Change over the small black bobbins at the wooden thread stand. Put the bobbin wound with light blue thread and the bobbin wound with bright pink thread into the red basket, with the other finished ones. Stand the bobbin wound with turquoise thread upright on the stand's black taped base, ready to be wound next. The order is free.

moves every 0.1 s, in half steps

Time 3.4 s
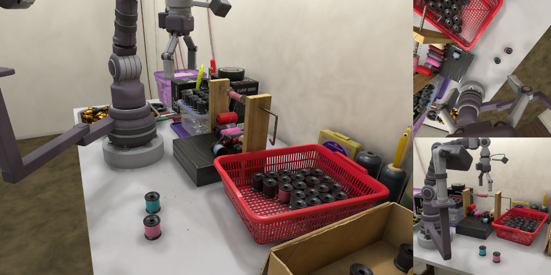C525 R491526380500600500466500406092e460486416

R500500500500500500464
R496512493499502498500
R493532480497504497500
R485556462496508493500
R479578449494512490500
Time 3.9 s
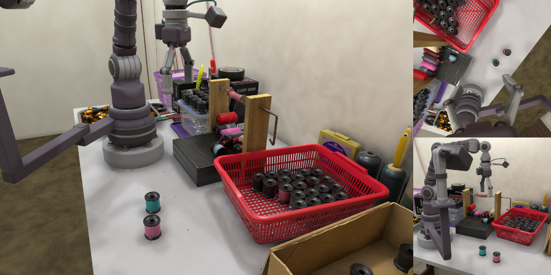C525 R489532376502600499463500407074e460486416

R476592439492516485500
R474600435491518484500
R473602433490520482500
R473602433488520481500
R472602432488520481500
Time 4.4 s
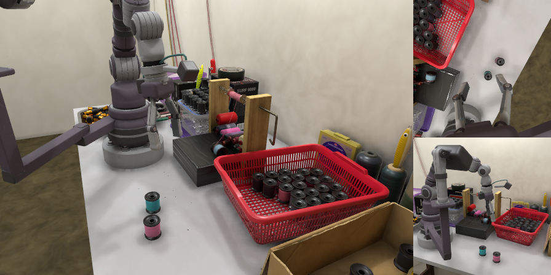C525 R484553362514599491451499413056e459489408

R472602432490520482500
R473602433491520484500
R474598437491518487500
R479590449492512488500
R487578467
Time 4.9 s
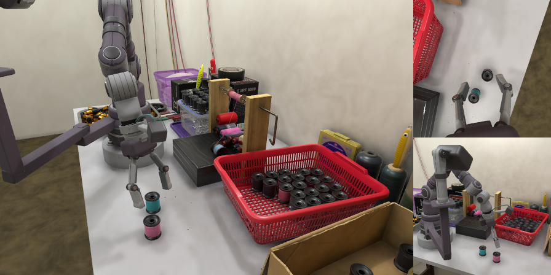C525 R478574350523596484441500419056e459498395

R494558484497504497500
hold
R499512498
hold
hold
R499524498
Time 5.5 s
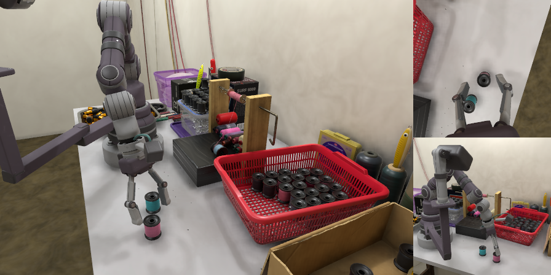C525 R478579348523596483440500420056e459502391

R499546498
R499558498
R500552500
R500532500
R500516500
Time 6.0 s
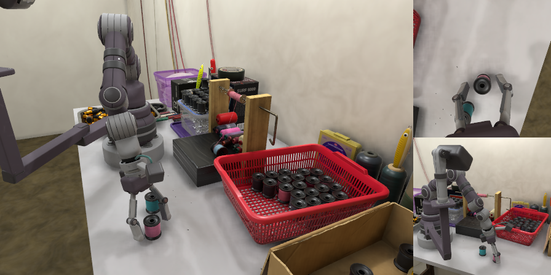C525 R478589348523596483440500420056e460508387

hold
hold
hold
R500500500499500498464
hold
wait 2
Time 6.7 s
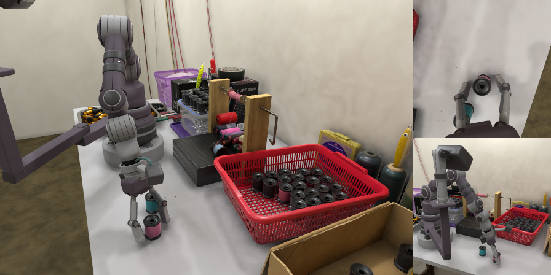C525 R478589348524595482440500420048e460508387

hold
hold
hold
hold
hold
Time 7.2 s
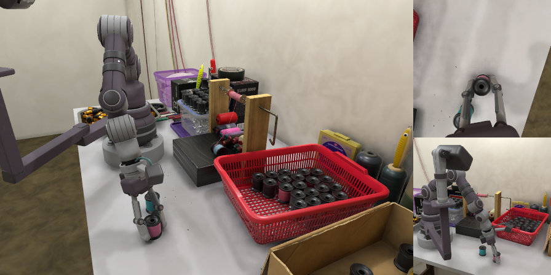C525 R478589348524595482440500420029e460508387

hold
R500486500500498500500
R503460500
R514430504500492500500
R533408511501488502500
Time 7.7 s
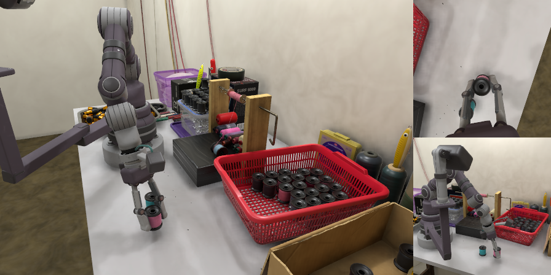C525 R479582349524595482442500419028e459505389

R560406519501482502500
R586416528500478500500
R607432537500474500500
R616444541502472499500
R620452546502470499500
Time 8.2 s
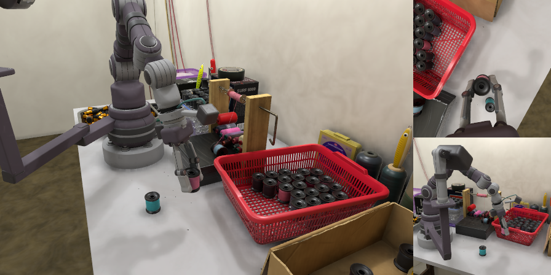C525 R498566355526596487456500410028e465498397

R622458547500470497500
R622468547499470498500
R624480548499470498500
R613508544500470500500
R597550537502472499500
